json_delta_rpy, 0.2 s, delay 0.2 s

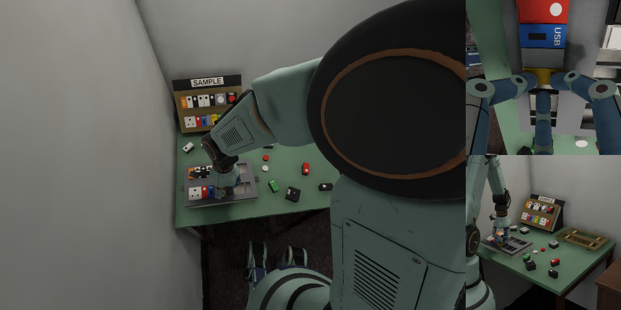R 255 273 58, -8 -1 -100, 96 -25 -8, 16, tips 0 -17 145, 14 9 145, -13 7 146. Base. Camera 40 218 666, 50 7 -87, 13 -99 0

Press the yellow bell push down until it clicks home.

{"arm": {"position": {"x": 0.5, "y": -1.3, "z": 15.5}, "rotation": {"roll": 0.2, "pitch": 0.0, "yaw": 0.9}, "grip": 0.19, "thumb": {"thumb_x": 0.0, "thumb_y": -14.5, "thumb_z": 3.7}, "index": {"index_x": 16.2, "index_y": 8.4, "index_z": 5.3}, "middle": {"middle_x": -17.1, "middle_y": 10.1, "middle_z": 5.4}}}
